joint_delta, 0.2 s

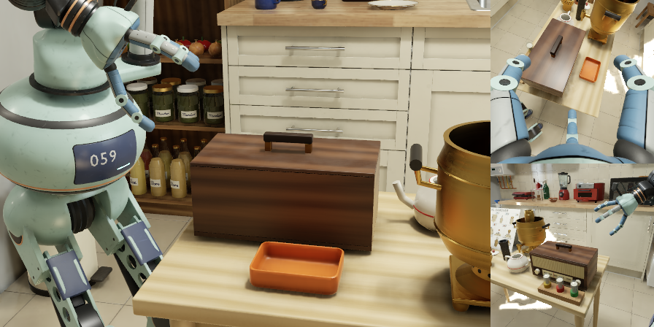R joints 41 8 136 79 60 -37, 372 -76 986, 58 54 -61, 50 -83 -26, 136, tips 0 -76 147, 66 38 147, -66 38 147. Torso joints 233. Base. Camera 1137 -675 1209, -67 65 -35, 70 71 -3

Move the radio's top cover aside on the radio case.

R426451476434418630484t500509499i491495499m509495499 B500500500
